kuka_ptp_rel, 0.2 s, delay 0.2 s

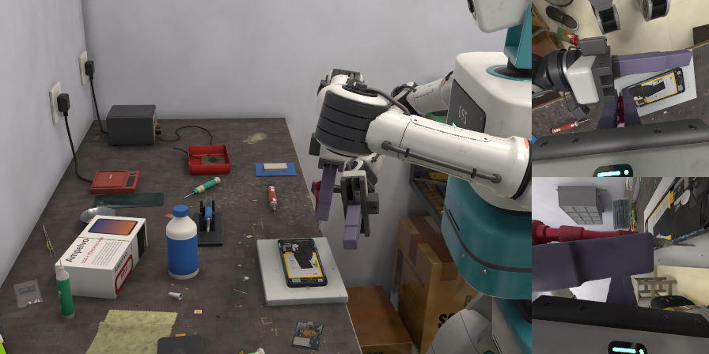R joints 32 65 -75 126 -6 21 -29, 313 -11 86, 16 99 -5, -17 -3 -99, 0. L joints 101 -10 -96 88 96 -83 91, 358 -130 84, 10 -1 -100, 11 99 0, 11. Torso joints 275. Base. Camera 432 973 646, 3 -91 -41, -100 -4 1

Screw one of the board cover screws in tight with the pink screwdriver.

R: GRIP(0.5)
L: PTP_REL {A1 -1.55, A2 1.91, A3 1.14, A4 0.70, A5 -0.25, A6 0.53, A7 -23.69}
L: GRIP(0.0)
